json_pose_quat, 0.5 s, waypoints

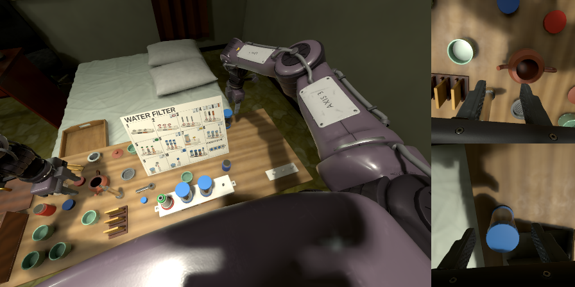R 651 -292 933, 0 0 -100, -100 -1 0, 72. L 446 421 931, 0 0 -100, 100 0 0, 44. Base. Camera 123 -21 1484, 51 -17 -84, -31 -95 0
{"right": {"position": [0.651, -0.292, 0.933], "rotation": [0.002, 0.710, -0.705, -0.001], "gripper": 0.072}, "left": {"position": [0.446, 0.421, 0.931], "rotation": [0.001, -0.707, -0.708, 0.001], "gripper": 0.044}, "base": [0.000, 0.000, 0.000]}

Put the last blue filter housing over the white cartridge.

{"right": {"position": [0.655, -0.274, 0.893], "rotation": [0.002, 0.710, -0.704, -0.002]}, "left": {"position": [0.447, 0.422, 0.931]}}
